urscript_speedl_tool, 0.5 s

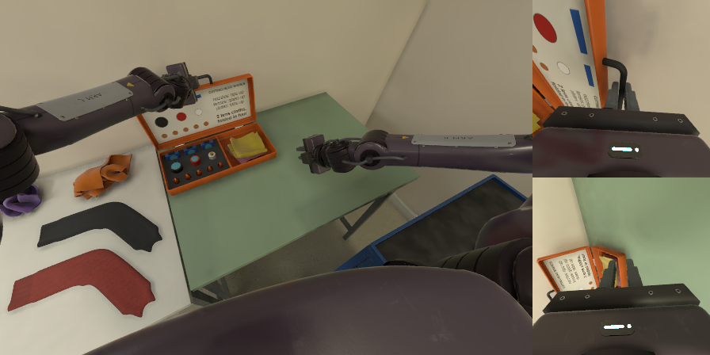R 122 527 477, -33 67 66, 30 74 -60, 20. L -262 374 671, -12 37 92, -16 -92 35, 10. Base. Head -16 54. Camera 639, 0 82 58, 100 0 0

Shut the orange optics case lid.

speedl(in_tool([0.000, 0.000, -0.001, 0.00, 0.00, 0.00]), a=5) # right
rq_move(209) # right
speedl(in_tool([-0.029, -0.037, -0.088, 0.03, 0.00, -0.02]), a=5) # left
rq_move(236) # left
set_base([0.000, 0.000, 0.000])
set_head([0.00, 0.00])
